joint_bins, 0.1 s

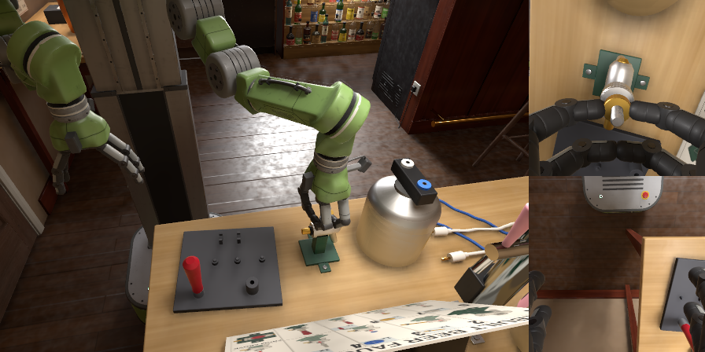R joints -31 -45 82 77 117 151 58, 342 -40 197, 0 0 -100, 0 100 0, 126, tips 18 -74 147, 18 74 147, -18 74 147, -18 -74 147. L joints 26 -5 52 58 48 -132 -148, 476 390 125, 0 0 -100, 99 16 0, 17, tips 18 16 131, 18 -16 130, -18 -6 126, -18 7 126. Torso joints 824. Base. Camera 888 189 644, -73 15 -67, 20 98 0

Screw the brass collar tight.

128 128 128 128 128 128 128 255 128 128 128 128 128 128 128 128 128 128 128 128 128 128 128 128 128 128 128 4 128 133 130 128 120 132 128 126 129 128 130 129 128 128 128 128
